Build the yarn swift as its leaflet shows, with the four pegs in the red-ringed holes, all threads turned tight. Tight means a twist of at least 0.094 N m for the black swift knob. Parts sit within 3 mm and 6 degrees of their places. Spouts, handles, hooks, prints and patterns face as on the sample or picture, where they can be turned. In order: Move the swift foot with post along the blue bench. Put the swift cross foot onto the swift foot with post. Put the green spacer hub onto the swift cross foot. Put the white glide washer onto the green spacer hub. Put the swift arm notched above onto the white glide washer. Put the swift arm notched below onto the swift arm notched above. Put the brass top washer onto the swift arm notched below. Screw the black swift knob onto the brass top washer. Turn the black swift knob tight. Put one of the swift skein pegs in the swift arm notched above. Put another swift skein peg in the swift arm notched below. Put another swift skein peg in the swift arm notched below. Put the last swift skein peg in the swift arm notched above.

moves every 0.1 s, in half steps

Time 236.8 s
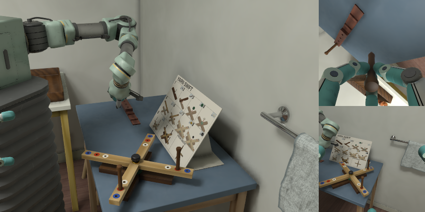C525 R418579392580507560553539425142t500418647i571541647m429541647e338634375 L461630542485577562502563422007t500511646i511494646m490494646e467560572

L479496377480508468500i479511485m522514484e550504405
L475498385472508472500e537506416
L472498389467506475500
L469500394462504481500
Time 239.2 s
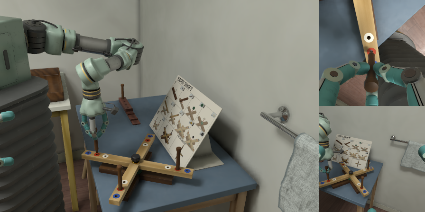C525 R418579392580507560553539425142t500418647i571541647m429541647e338634374 L446640488500600500508500400007t500511646i510494646m490494646e474579553

L498508500
L499508502
L497508503
L495510503499500496500
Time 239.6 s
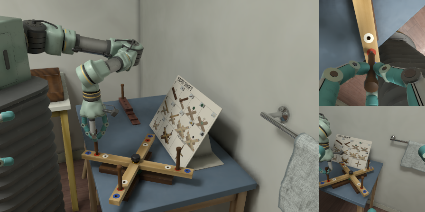C525 R418579392580507560553539425142t500418647i571541647m429541647e338634374 L446642489500600500508500400007t500511646i510494646m490494646e473580553

L492512502498500492500
L492516502498500490500
L492520502498500490500
L492520502498500490500
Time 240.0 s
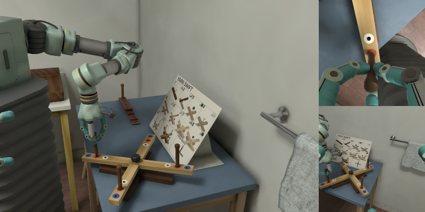C525 R418579392580507560553539425142t500418647i571541647m429541647e338634374 L445645489505600499508498400007t500511646i510494646m490494646e473582552

L494518501
L496518501
L499518502t499481488i476513483m526515481
L500520502t499479486i474515480m528516478
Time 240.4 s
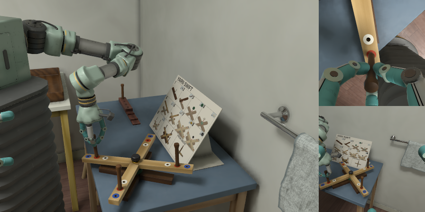C525 R418579392580507560553539425142t500418647i571541647m429541647e338634374 L444648489508600498508498400007t500511646i510494645m490494646e473584551

L502524501t499477484i471516476m531518474
L502524501t499477485
L500520502t499477485
L500516502i472517477
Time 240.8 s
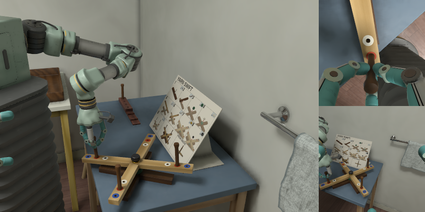C525 R418579392580507560553539425142t500418647i571541647m429541647e338634374 L444650489508600498507497400006t500510645i510494645m490494646e472585552

hold
hold
L503502503501500504500
L505490503501500506500
